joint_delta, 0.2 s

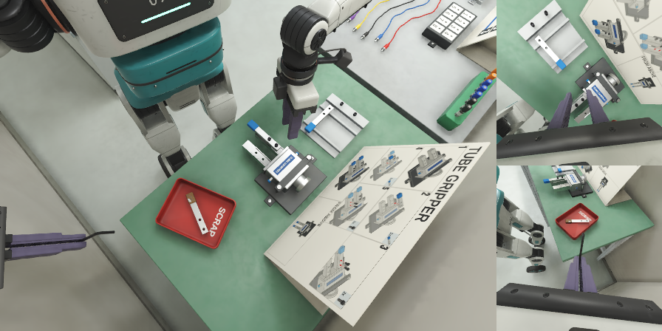R joints 77 91 -76 103 -58 76 -65, 404 -364 141, 16 55 -82, 96 -28 0, 4. L joints 101 48 -97 128 -94 84 152, 392 164 112, 18 -2 -98, 93 -31 18, 36. Torso joints 358. Base. Camera 605 -102 703, -28 20 -94, 51 86 3

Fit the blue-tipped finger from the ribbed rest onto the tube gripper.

R501500501500499501501496 L488589498486529517528500 B500500500
